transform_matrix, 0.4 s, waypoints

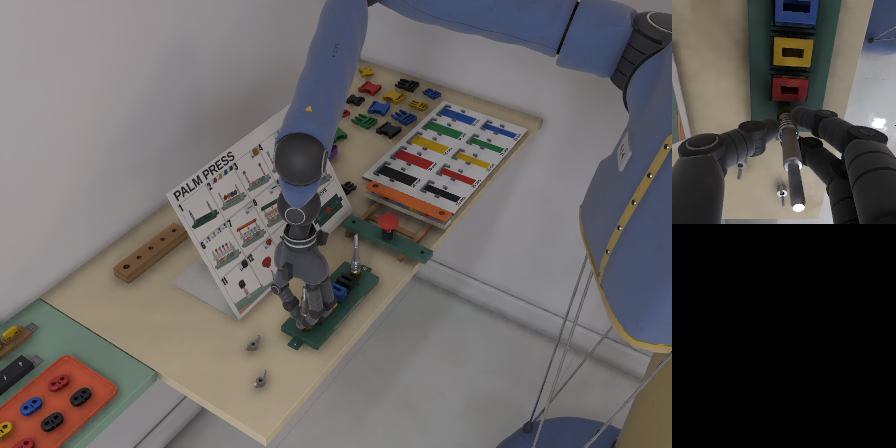R 705 0 56, 0 8 -100, -84 54 4, 6, tips 0 -16 176, 15 17 178, -15 7 177. Camera 604 997 1156, 3 -76 -65, -100 -3 0
matrix: -0.537 -0.843 0.000 0.705 -0.841 0.536 0.075 0.000 -0.063 0.041 -0.997 0.056; gripper: 0.006; thumb: 0.000 -0.016 0.176; index: 0.015 0.017 0.178; middle: -0.015 0.007 0.177

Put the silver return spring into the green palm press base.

matrix: -0.537 -0.843 0.000 0.705 -0.841 0.536 0.075 0.000 -0.063 0.040 -0.997 0.056; gripper: 0.013; thumb: 0.000 -0.020 0.176; index: 0.015 0.021 0.179; middle: -0.015 0.011 0.177
